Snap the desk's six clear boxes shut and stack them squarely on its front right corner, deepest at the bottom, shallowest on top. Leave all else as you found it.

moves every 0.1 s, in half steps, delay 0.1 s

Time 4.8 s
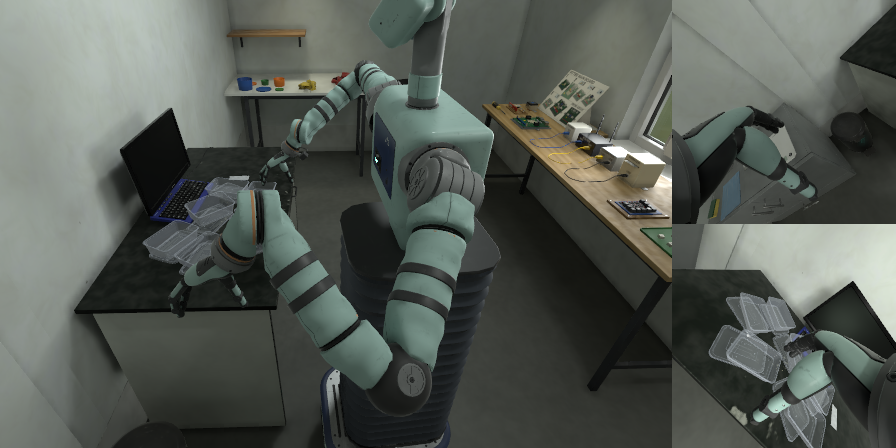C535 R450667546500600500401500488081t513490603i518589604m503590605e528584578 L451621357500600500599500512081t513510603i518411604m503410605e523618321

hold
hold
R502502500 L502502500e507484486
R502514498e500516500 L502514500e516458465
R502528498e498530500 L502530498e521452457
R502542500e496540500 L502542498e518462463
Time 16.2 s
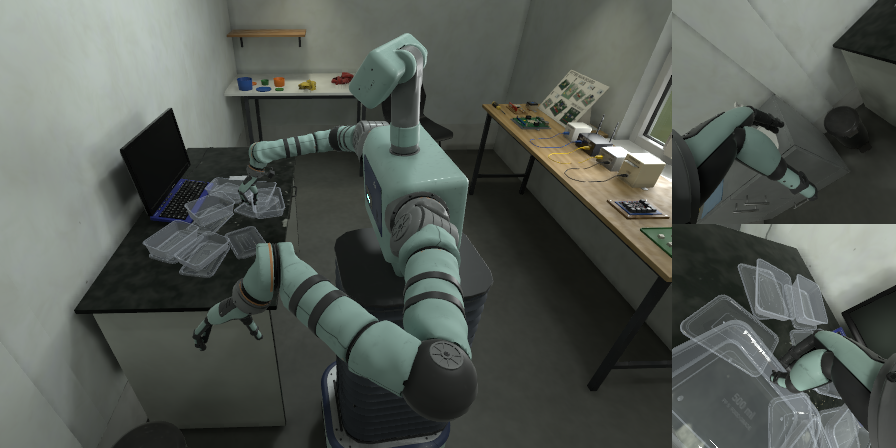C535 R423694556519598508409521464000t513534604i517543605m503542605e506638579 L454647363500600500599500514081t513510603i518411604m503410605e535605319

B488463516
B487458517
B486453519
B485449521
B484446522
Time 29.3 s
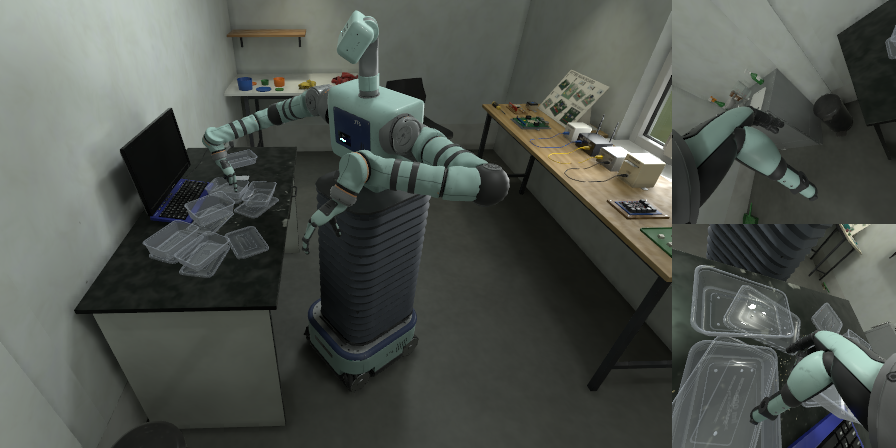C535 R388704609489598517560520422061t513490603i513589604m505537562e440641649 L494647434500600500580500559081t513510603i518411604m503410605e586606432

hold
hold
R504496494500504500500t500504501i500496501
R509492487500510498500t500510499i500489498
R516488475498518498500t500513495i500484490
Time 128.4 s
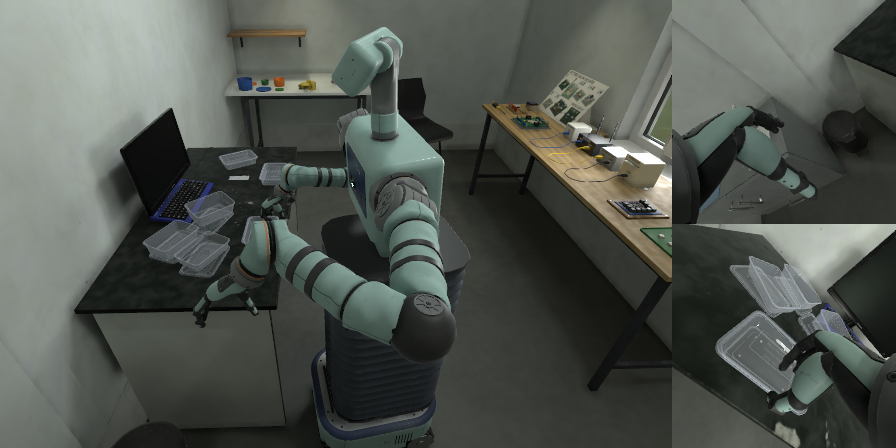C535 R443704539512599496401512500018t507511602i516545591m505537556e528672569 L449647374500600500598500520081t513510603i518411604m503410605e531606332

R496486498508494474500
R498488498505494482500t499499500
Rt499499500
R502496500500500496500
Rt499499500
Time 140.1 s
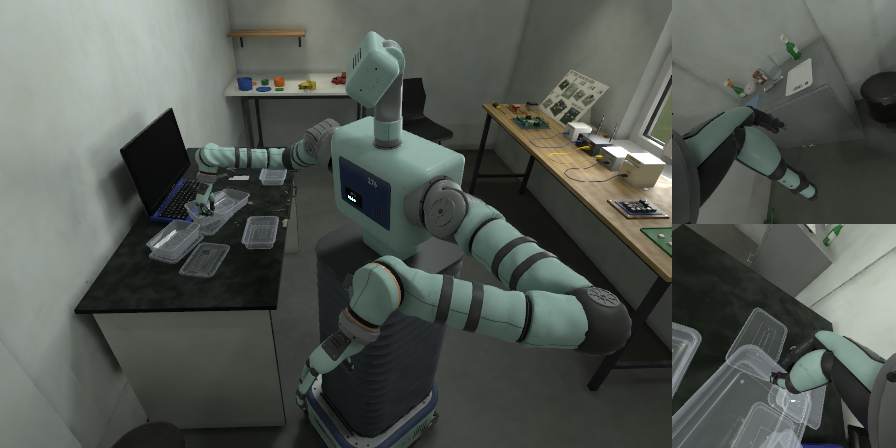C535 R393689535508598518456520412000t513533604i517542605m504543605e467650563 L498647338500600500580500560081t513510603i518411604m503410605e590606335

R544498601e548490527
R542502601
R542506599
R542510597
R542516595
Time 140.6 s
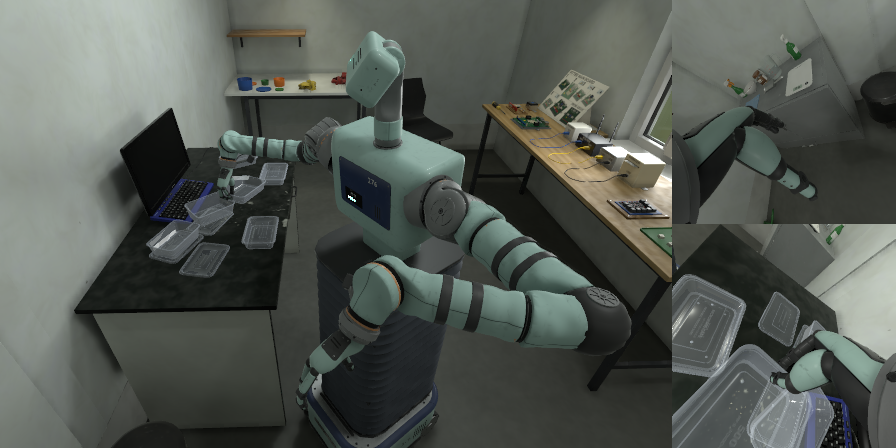C535 R404690562508598518457520412000t513533604i517542605m504543605e480648569 L498647338500600500580500560081t513510603i518411604m503410605e590606335

R539530585
R532548570e509520491
R523562552m500496498e497530482
R516570533
R509560517
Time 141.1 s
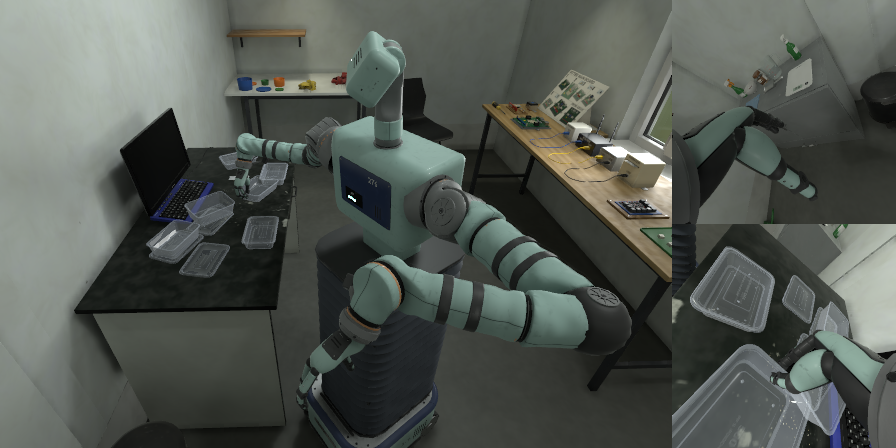C535 R412705580509598518457520412000t513533604i517542605m504543605e482653566 L498647338500600500580500560081t513510603i518411604m503410605e590606335

R506542506
R502522500
hold
hold
hold
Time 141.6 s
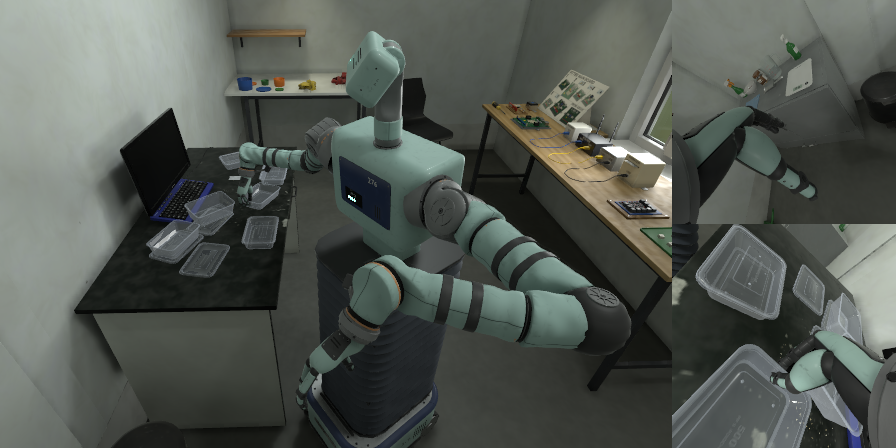C535 R412711580509598519457521412000t513533604i517542605m504543605e481655564 L498647338500600500580500560081t513510603i518411604m503410605e590606335

R502504500502504498500
R500512500504508498500
R500516498506510498500
R502518498506510498500
R502514500504508498500
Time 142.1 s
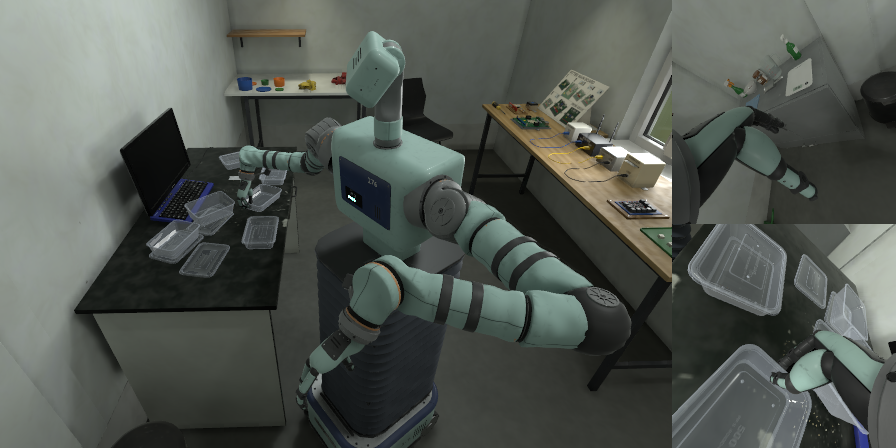C535 R412715580512597522451525416000t513533604i517542605m504543605e481657563 L498647338500600500580500560081t513510603i518411604m503410605e590606335

R502508500
hold
hold
hold
Rt502508497i500495498m500498499
Rt501500500i500499500m500499500
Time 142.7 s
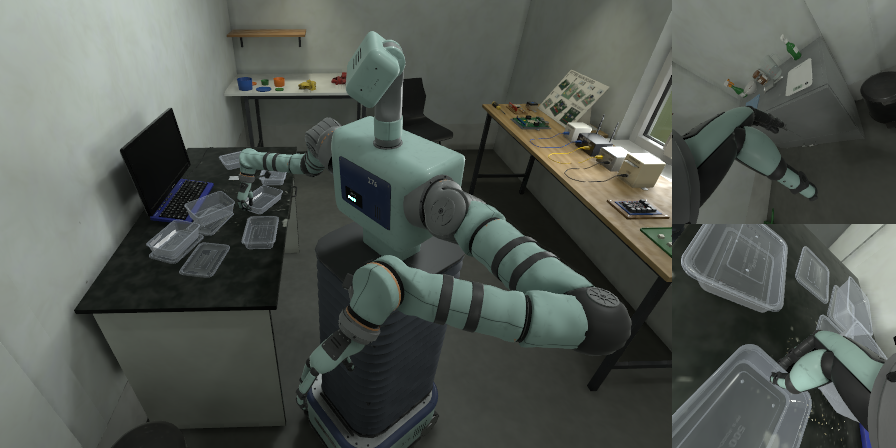C535 R412716580513597522450525417000t513533604i517542605m504543605e481657562 L498647338500600500580500560081t513510603i518411604m503410605e590606335

Rt500499500i500501500m500501500
Rt500499500i500502500m500502500
Rt500498500i500502500m500503500
Rt500498500i500503500m500503500
Rt500491500i500512500m500509500
Ri500512500m500511500
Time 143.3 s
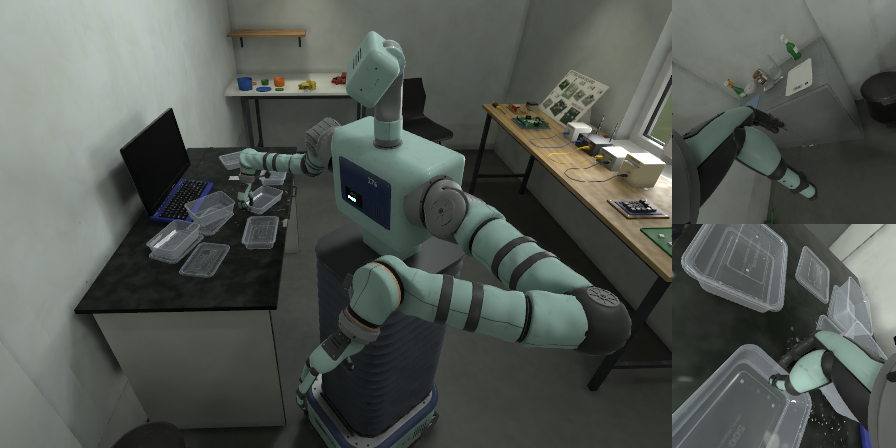C535 R412717580513597522450526417004t513529604i517545605m504546605e481657562 L498647338500600500580500560081t513510603i518411604m503410605e590606335

Rt500494500
Ri500505500
hold
hold
R500492498
R498480496
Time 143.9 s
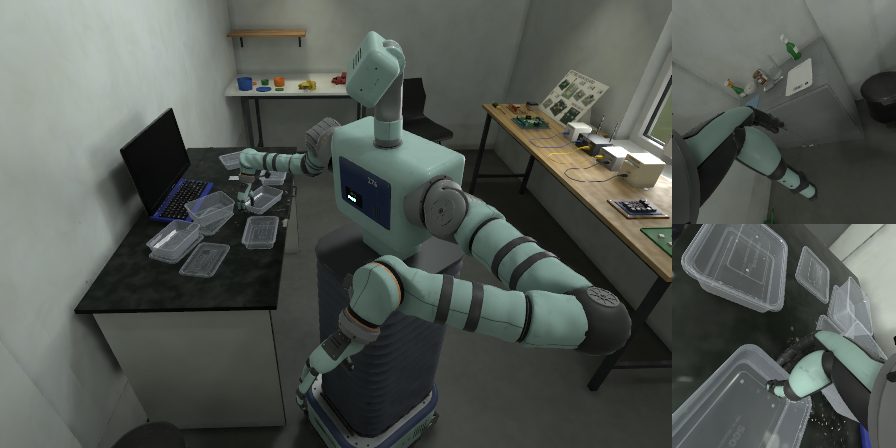C535 R412716580513597522450526417022t513522604i517556605m504557605e481657562 L498647338500600500580500560081t513510603i518411604m503410605e590606335

R497464492
R497448490
R497450490
R497462492
R498476496
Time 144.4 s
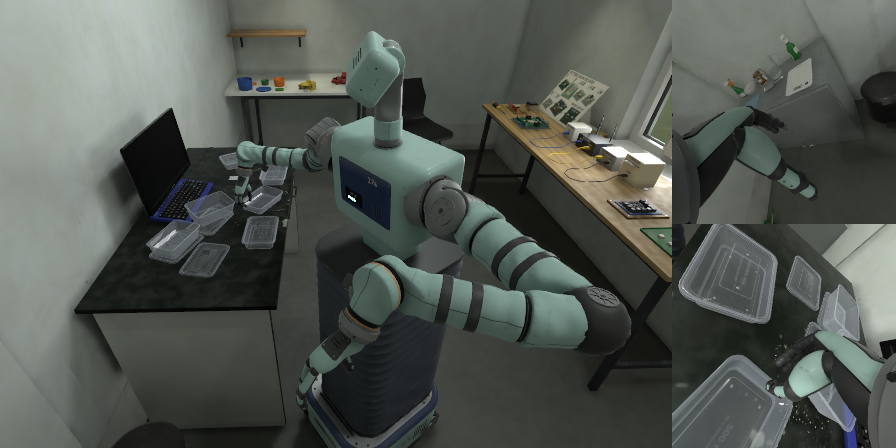C535 R411706578513597523450526417022t513522604i517556605m504557605e483653566 L498647338500600500580500560081t513510603i518411604m503410605e590606335

hold
hold
hold
Rt500499500i500502500
Rt500492502i500510502m500494497
Rt500481501i498521501m500482481
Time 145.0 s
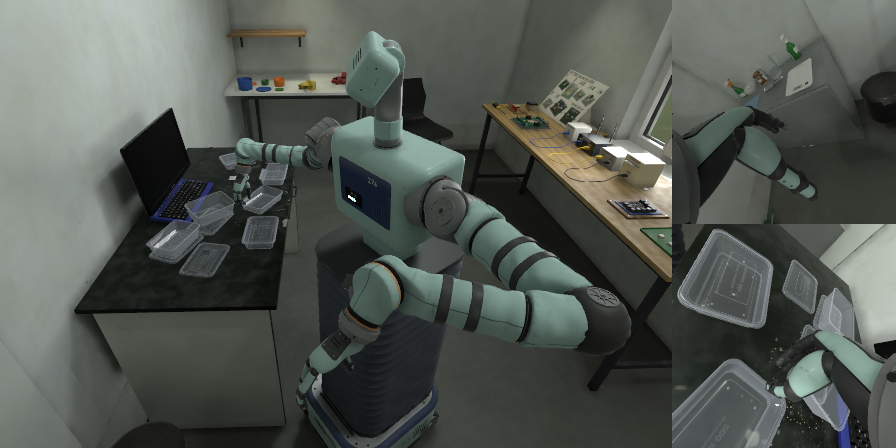C535 R411705578513597522450526417024t513521605i517559606m504556604e483653566 L498647338500600500580500560081t513510603i518411604m503410605e590606335

Rt500472500i496528499m501481467
Rt500474497i495523496m501487464
Ri498514497m500497478
Ri498505498m501499490
Rm500500495
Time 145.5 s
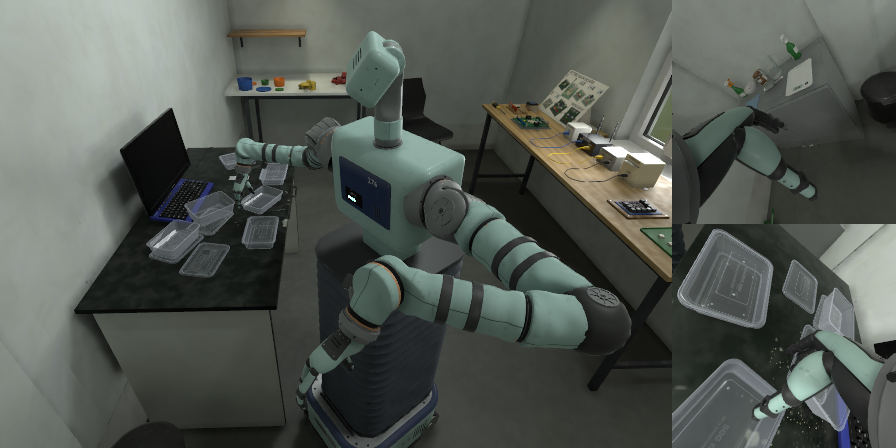C535 R411705578513597522450526417059t512491603i513587604m505537566e483653566 L498647338500600500580500560081t513510603i518411604m503410605e590606335

hold
hold
hold
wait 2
R500498492498504500500t500509500i500495501
R497498482496508502500t500513497i500490496
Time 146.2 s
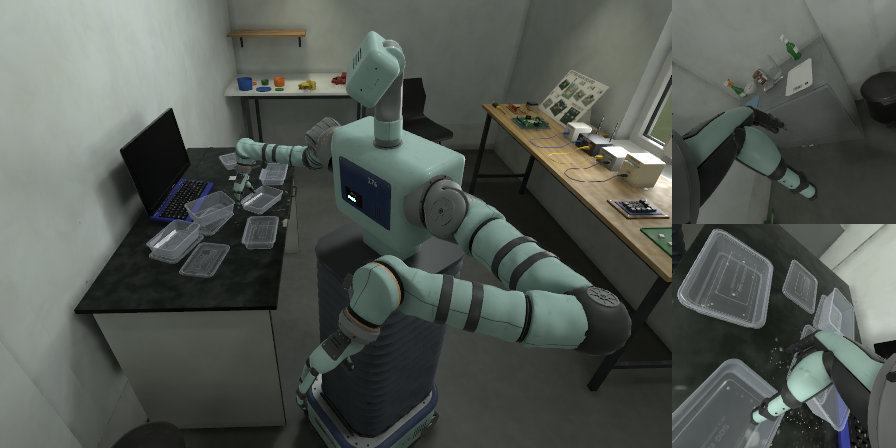C535 R411705577513597522449525418060t513489603i512587604m505537563e483653566 L498647338500600500580500560081t513510603i518411604m503410605e590606335

R496500470496516502500t500516490i500488491
R495502456496524502500t500514487i500491489e515522487
R493502445492530501500t500511490i500491488e517526483
R494502439492532501500t501511495i501490494e519524483
R494504436492534501500t501510498i501489496
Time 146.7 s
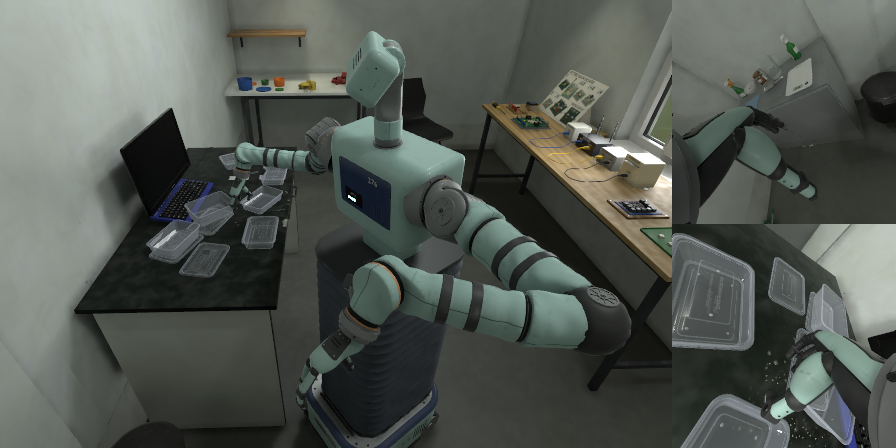C535 R409706564516598513431521431028t513512591i513568593m505537563e487658563 L498647338500600500580500560081t513510603i518411604m503410605e590606335

R492504435492534503500t501512499i501491499
R492504437492534505500i501489500
R492504437492534505500t501506500i501495500
R492506435492534503500i501495500
R494506436492534505500t500497500e514536461
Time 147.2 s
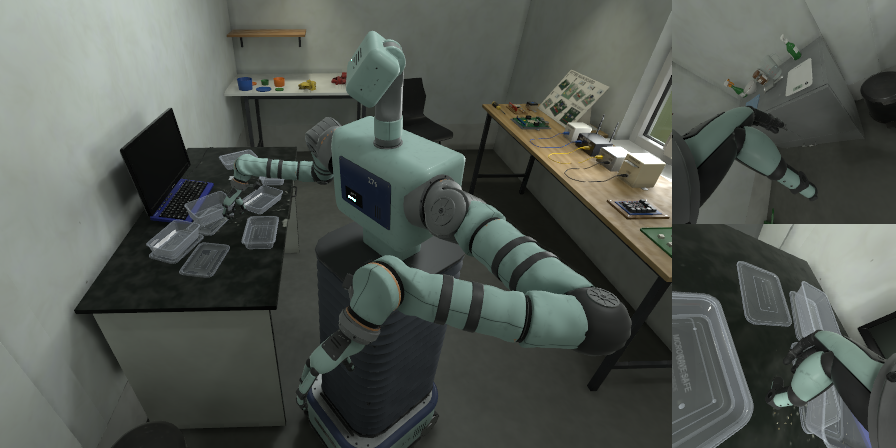C535 R406708547515599502412514454010t514524591i514556592m505537562e492666556 L498647338500600500580500560081t513510603i518411604m503410605e590606335

R494504436492534505500t500497499i501494498m500500499e515540455
R492504435494534506500t500499500i500498500m501500500
R494504436494534506500t501503500m501500500
R494504436494534508500t500502500i500499500m500500501
R494506436496534508500t500505498i501495498m500500498
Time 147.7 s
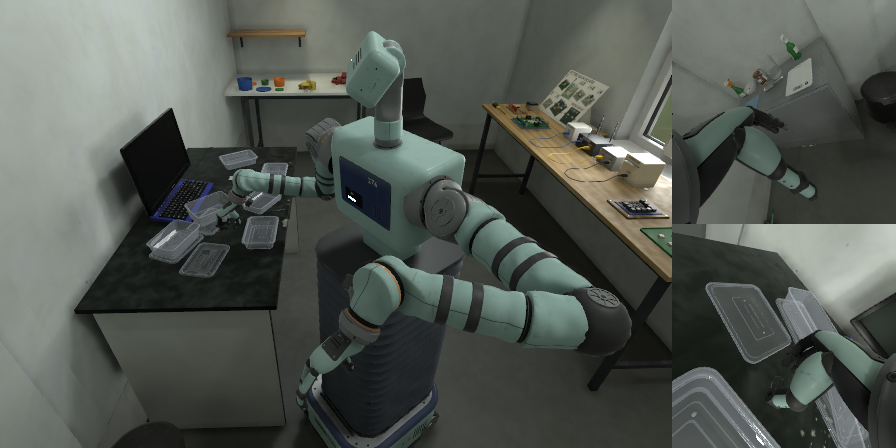C535 R404710529508599491401507485009t515523591i515553591m506537562e495676542 L498647338500600500580500560081t513510603i518411604m503410605e590606335

R494504436496534508500t500500499i500499500m499500500
R494504434496534508500t500501501i499502501e506526438
R494506434498534508500t500500501m500500501e503516456
R494504443498530506500e498512468
R495504454498524506500i500501500e498510472
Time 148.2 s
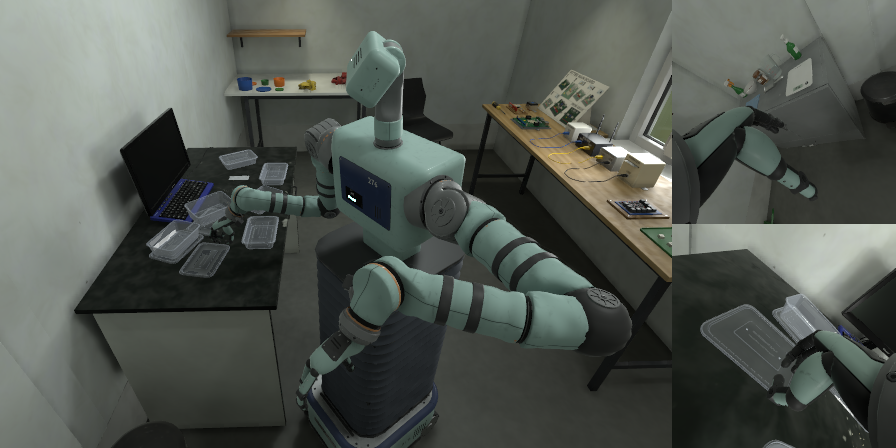C535 R401712510497599486402500518007t515525591i515553592m505537562e496683528 L498647338500600500580500560081t513510603i518411604m503410605e590606335

R498502466500518506500e497506480
R499500480500510502500e499502490
R500498492500504500500e498500498
hold
hold
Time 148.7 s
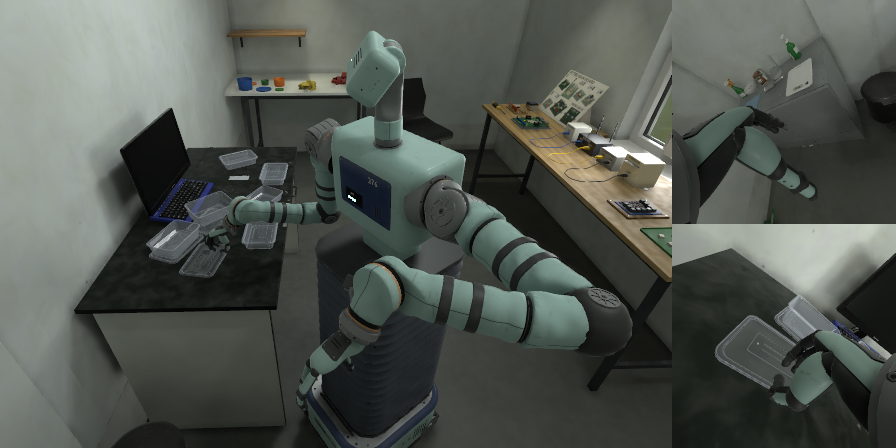C535 R400713503493599486405497530007t515526590i515553592m505537562e495683525 L498647338500600500580500560081t513510603i518411604m503410605e590606335

hold
hold
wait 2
R500508504
R500520504e501496518
R502530502e498492530
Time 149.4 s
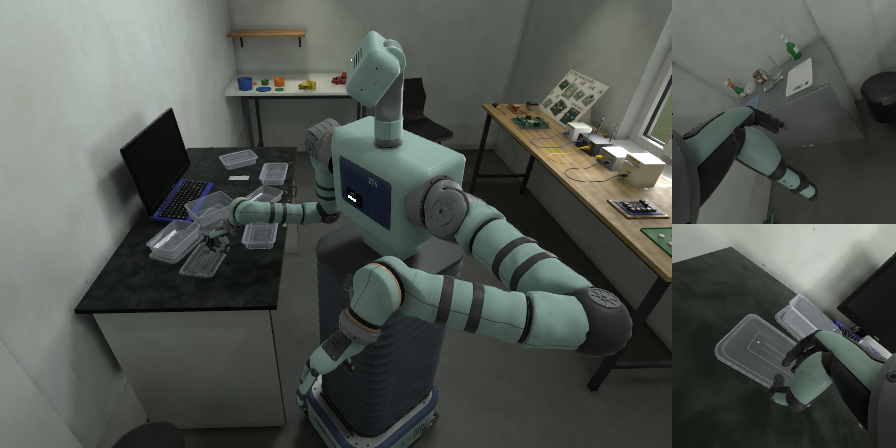C535 R400715503493599486404497529007t515526590i515553592m505537562e495683526 L498647338500600500580500560081t513510603i518411604m503410605e590606335

R502538504e501494522
R502530504
R502520502
R502510500
R500502500
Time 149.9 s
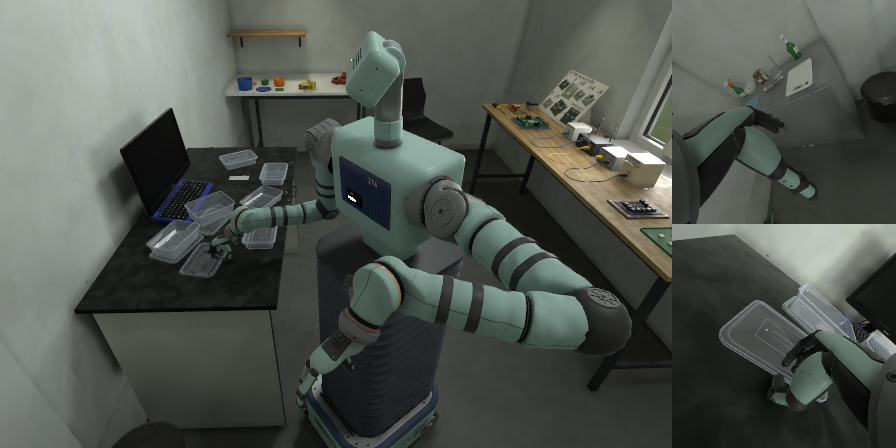C535 R400723504493599486404498529007t515526590i515553592m505537562e495682529 L498647338500600500580500560081t513510603i518411604m503410605e590606335

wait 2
Rt500502500i500498500
Rt500505500i500495500
hold
R502498502i501495500
Rt500498500i501495500
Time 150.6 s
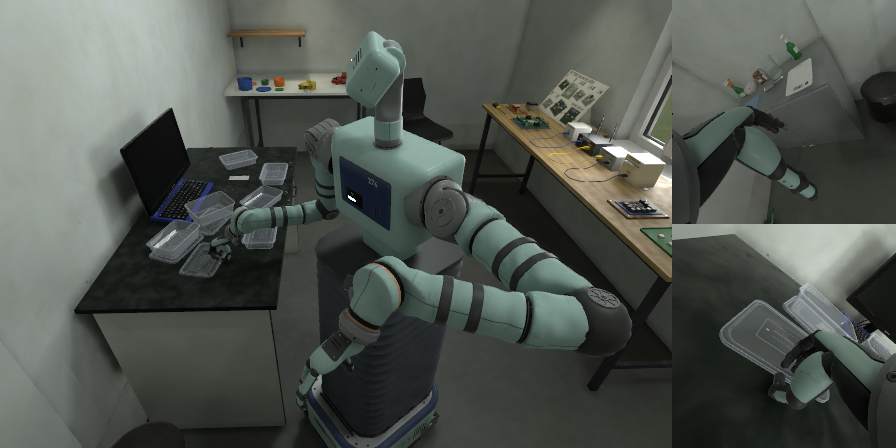C535 R400723504493599486404498529001t515529591i515549591m505537562e495682529 L498647338500600500580500560081t513510603i518411604m503410605e590606335

Rt500497500
hold
Rt500502499i500499499
Rt500505498i500499498m500500498
Rm500500497
Ri500497499
Rm500500497
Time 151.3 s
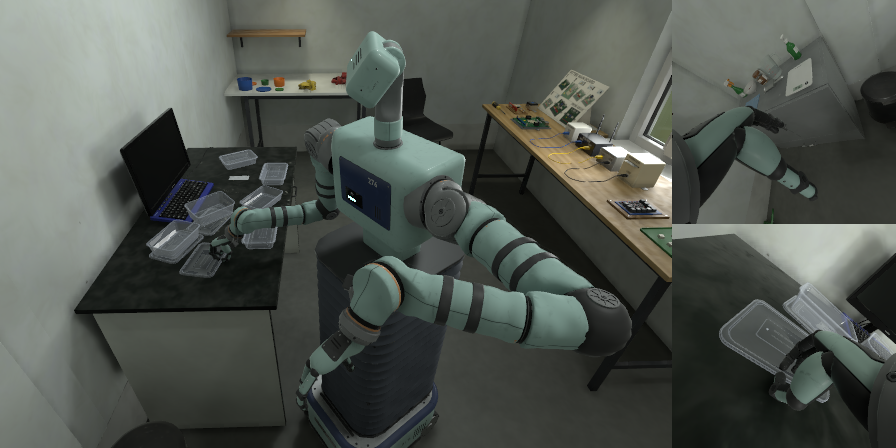C535 R400723504493599486404498529000t514529590i516546591m506537560e495682529 L498647338500600500580500560081t513510603i518411604m503410605e590606335

Rm500500497
hold
Rm500500498
R502494502
R502488502
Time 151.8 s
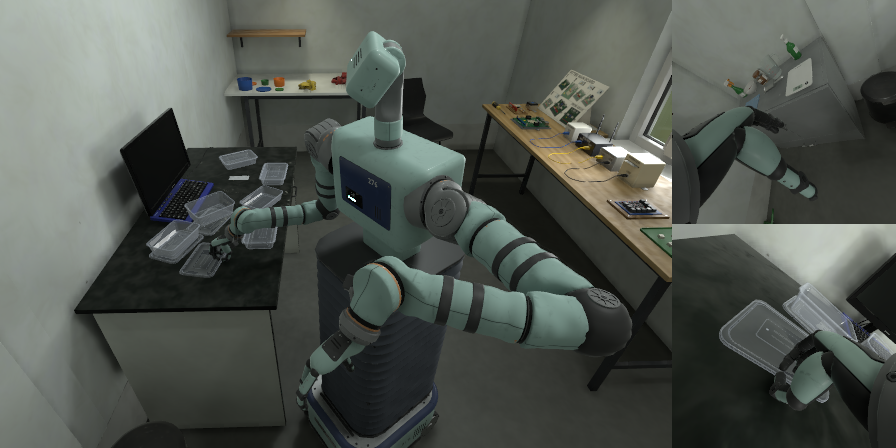C535 R400723504493599486404498529000t514529590i516546591m506537556e495682529 L498647338500600500580500560081t513510603i518411604m503410605e590606335

R500478502
R500462500
R502448502
R503436508
R507428516500502500500t501504499i501496498
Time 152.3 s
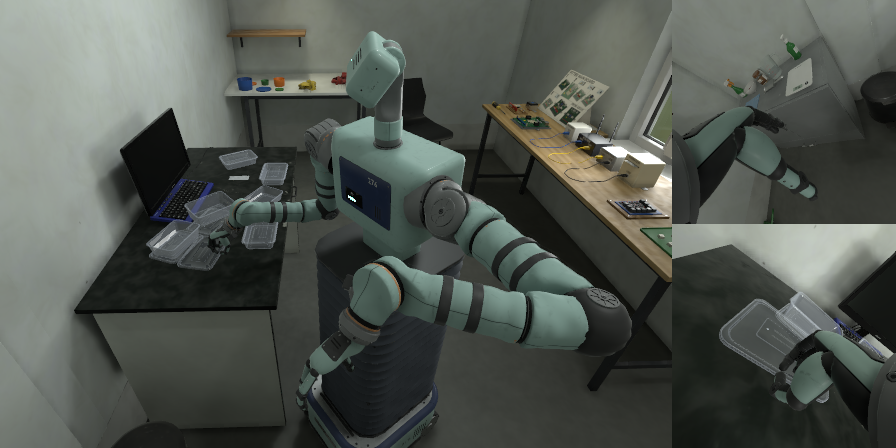C535 R401711504493599486404498529000t514529590i516545592m506537556e495682529 L498647338500600500580500560081t513510603i518411604m503410605e590606335

R512430531500504500500
R517438545500504500500e504490524
R524448562500506500500
R531460578500508498500
R534472592500510498500
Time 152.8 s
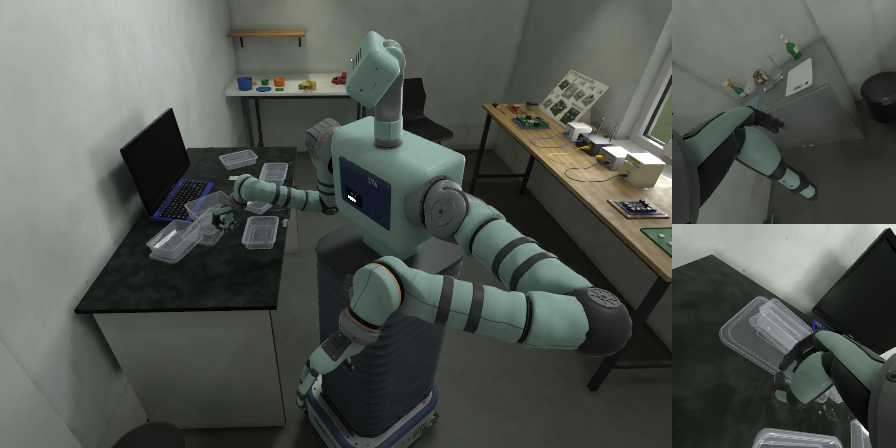C535 R406696519493599486406498535000t515529590i516545592m506537556e498679536 L498647338500600500580500560081t513510603i518411604m503410605e590606335

R538482599500512498500
R540486601500512498500
R540486601500510498500
R540490603500510498500
R540492601500512498500
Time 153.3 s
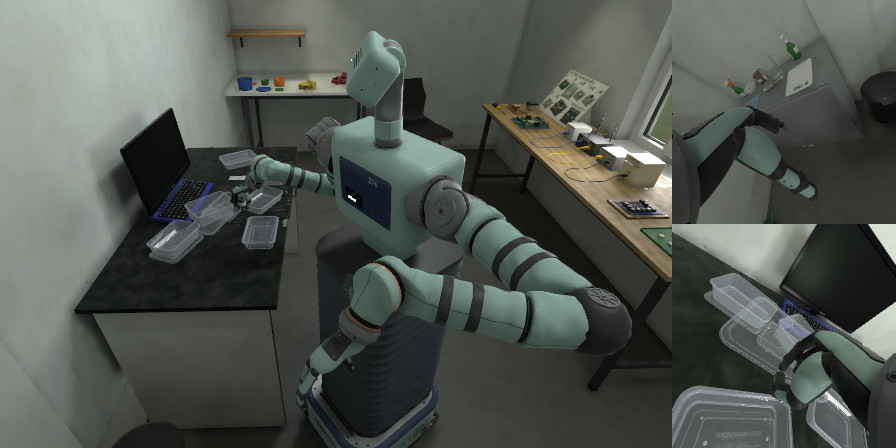C535 R417692546493599487410500544000t515529591i516545592m506537556e512670548 L498647338500600500580500560081t513510603i518411604m503410605e590606335

R540494601500512498500
R540496601500512498500
R540498601502512498500
R538500601502510500500
R534508592500510500500
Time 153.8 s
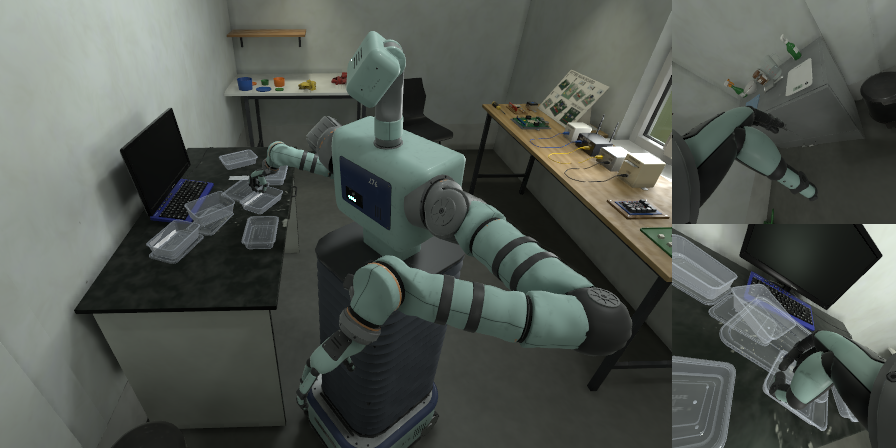C535 R428692575493599487415501553000t515529591i516545592m506537556e522661555 L498647338500600500580500560081t513510603i518411604m503410605e590606335

R533520582500510498500e512492503
R526530566500508498500
R519536549502506500500
R512538531502504500500
R507538516
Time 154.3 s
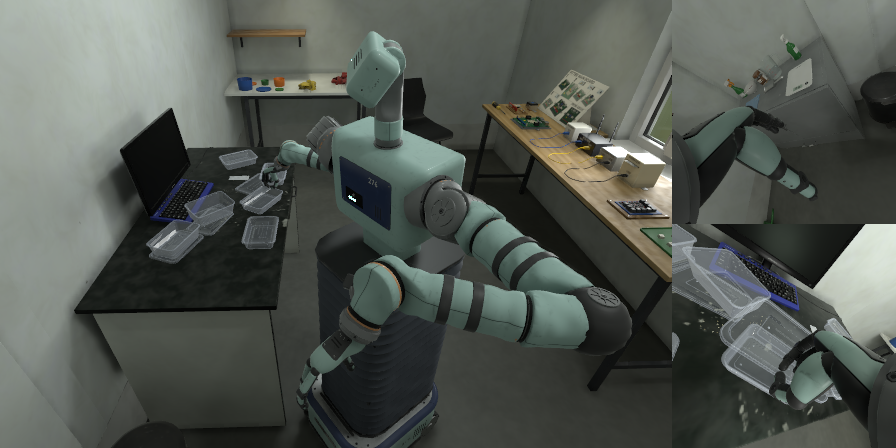C535 R435701591493599487419502559000t515529591i516545592m506537556e524660554 L498647338500600500580500560081t513510603i518411604m503410605e590606335

R504528506
R502518500
R500508500t500502499i500497498
R500500500
hold
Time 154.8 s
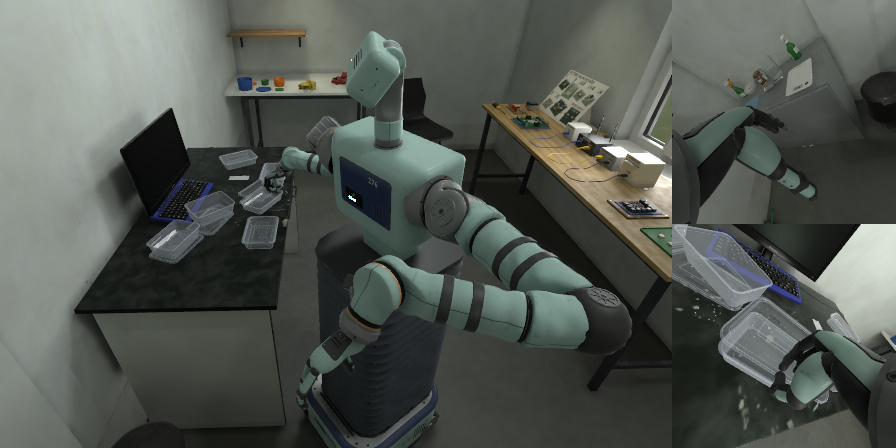C535 R435706592493599488419502559000t514529591i516545592m506537556e523662553 L498647338500600500580500560081t513510603i518411604m503410605e590606335

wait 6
R498498500
hold
hold
hold
R500504500
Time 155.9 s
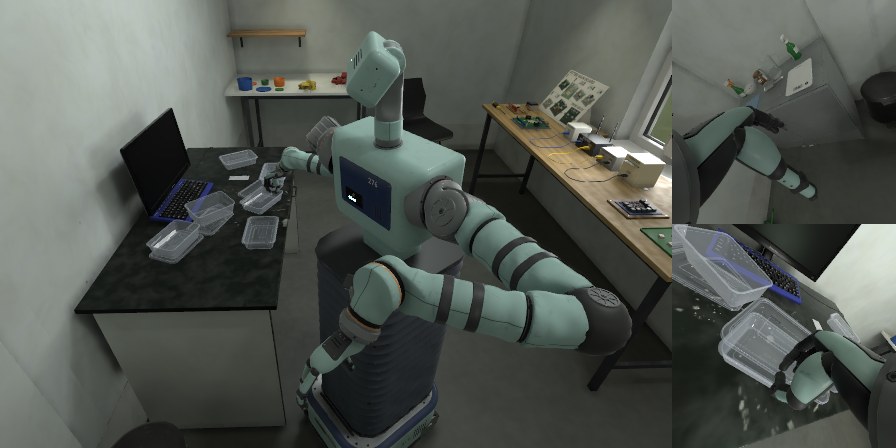C535 R435706592493599488419502559000t514529590i516545592m506537556e523662553 L498647338500600500580500560081t513510603i518411604m503410605e590606335

R500510500498498498500
R498518502496498496500
R498526502496498496500
R498524502496498498500
R500518502
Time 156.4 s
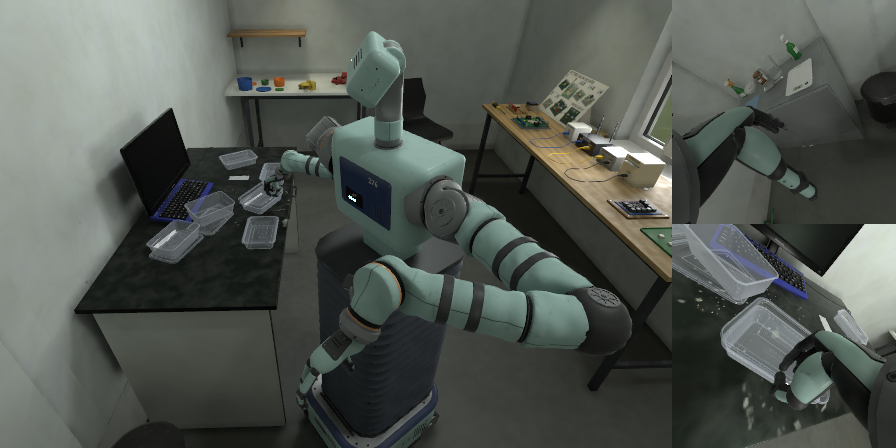C535 R434712592496599485418506557000t514529590i516545592m506537556e521663553 L498647338500600500580500560081t513510603i518411604m503410605e590606335

R500510500
R500506500
hold
R500500500i501496497
Ri501497498
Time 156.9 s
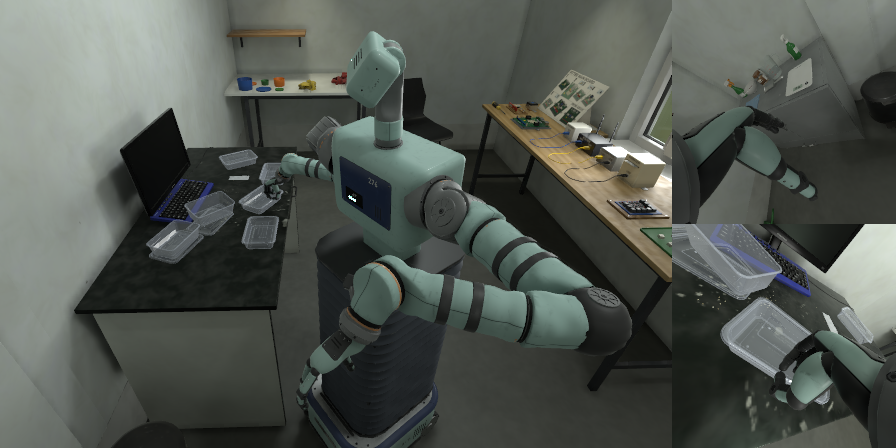C535 R434714592496599484418506557000t514529590i516545592m506537556e520664553 L498647338500600500580500560081t513510603i518411604m503410605e590606335

hold
hold
Rt499497501i499500500
Rt497494504i499500500
Ri501500500
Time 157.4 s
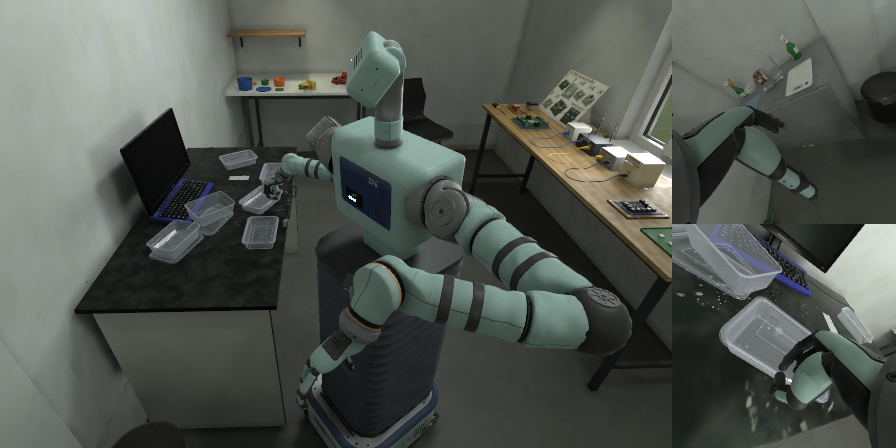C535 R434714592496599485418506557001t514527591i516545592m506537556e520664553 L498647338500600500580500560081t513510603i518411604m503410605e590606335

Rt497495503i501500500
Rt498496503
Rt498497503
Rt499497503
Rt499496503
Rt499496502
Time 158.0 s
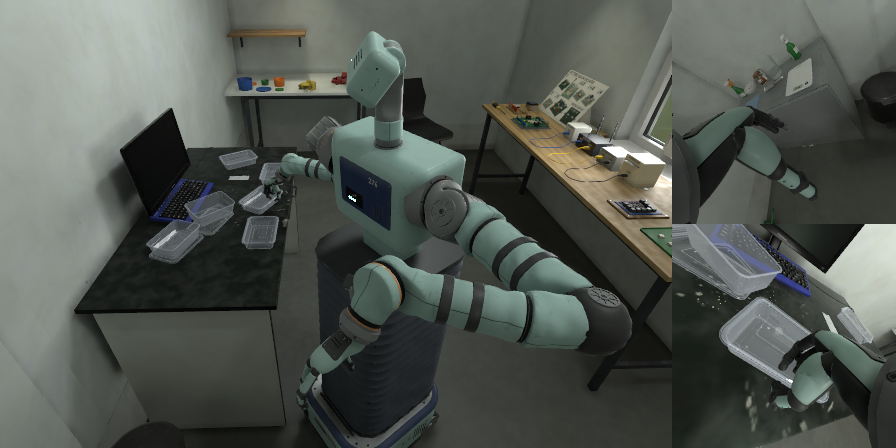C535 R434714592496599485418505557010t510518598i517545592m506537556e520664553 L498647338500600500580500560081t513510603i518411604m503410605e590606335

hold
Rt499498501
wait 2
R502498500506500506500t500499501
R502498498509500513500
R502498498515502519500
R502498498518504525500
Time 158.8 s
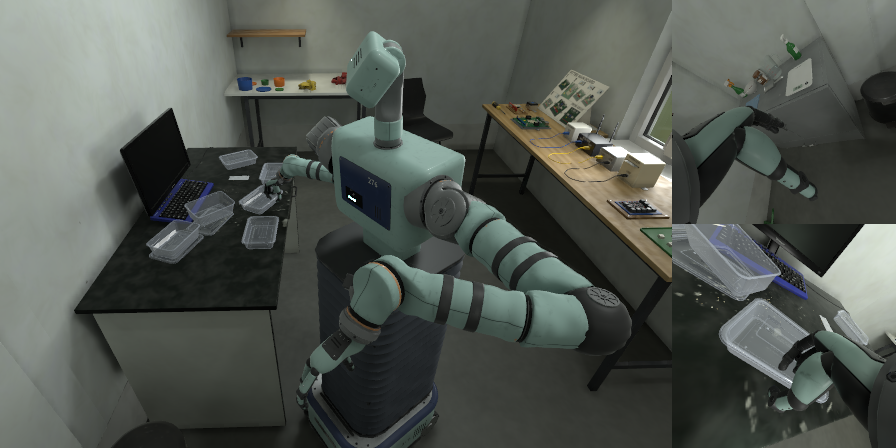C535 R434714592489599490418497558013t509516600i517545592m506537556e523666548 L498647338500600500580500560081t513510603i518411604m503410605e590606335

R502498498517502521500e515524455
R500494500511502515500t499499501
R498490502505502508500
R498486502t499498501
R496474502498498496500t499497501
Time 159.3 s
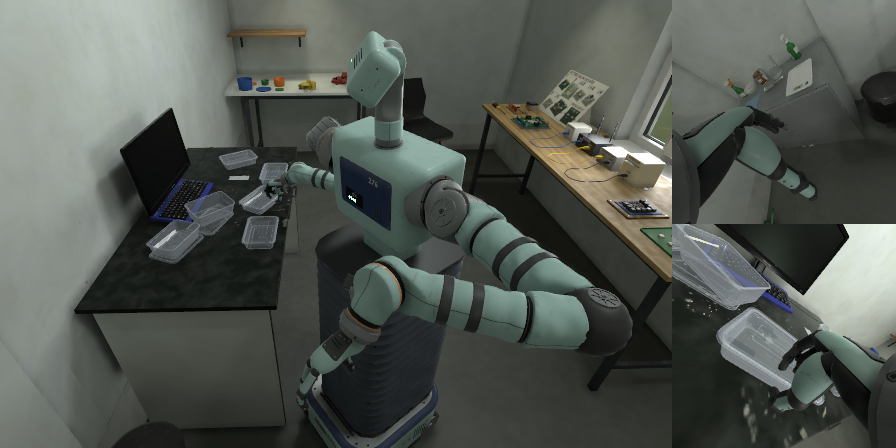C535 R434713593475597501421479558014t508515601i517545592m506537556e526669541 L498647338500600500580500560081t513510603i518411604m503410605e590606335

R496466502497496492500t499497501
R496472500495496482500t499497501
R494478500492492471500t499498501
R494480502490490469500t499498501
R494482502490492467500t499499500
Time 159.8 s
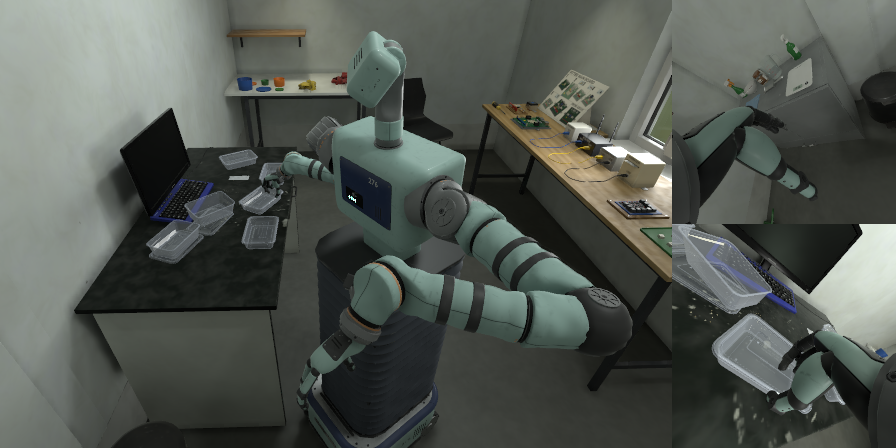C535 R433706592492600495416495554018t507511602i517545592m506537556e522663553 L498647338500600500580500560081t513510603i518411604m503410605e590606335

R492482501492492467500t499499500
R492482501492490467500t499499500
R494486500492492473500t499499500
R496488500495496482500
R500492500499498490500
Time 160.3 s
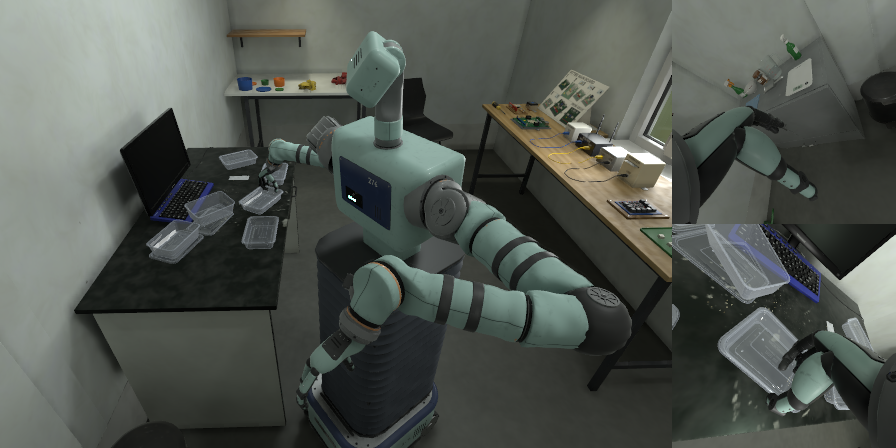C535 R432703593520597488415523547019t506509602i517545592m506537556e512654565 L498647338500600500580500560081t513510603i518411604m503410605e590606335

Rt499500500
hold
hold
Rt500499501i499502502m500500501
Rt502496501i499510509m500498509
Rt504489502i499527514m498506530
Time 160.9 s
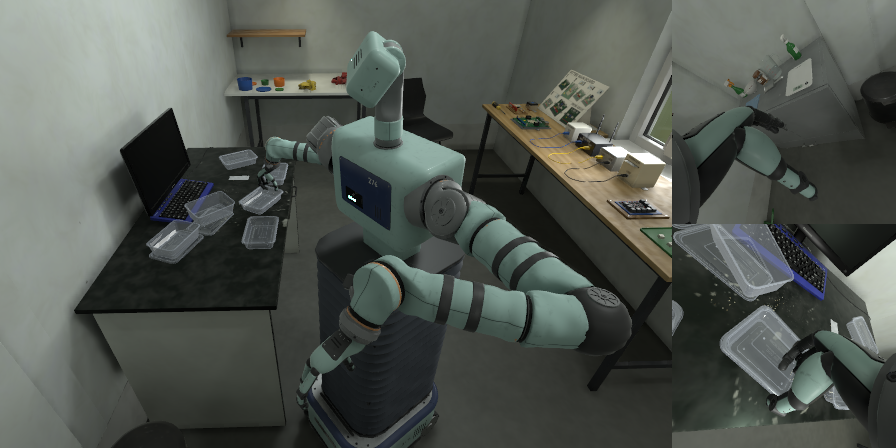C535 R432702592523597488415526547022t505508603i516548595m506536558e512653565 L498647338500600500580500560081t513510603i518411604m503410605e590606335

Rt506485501i501537511m498529545
Rt504485500i502533504m498551539
Rt505490499m497548521
Ri502507498m501530505
Ri501503499m501512500
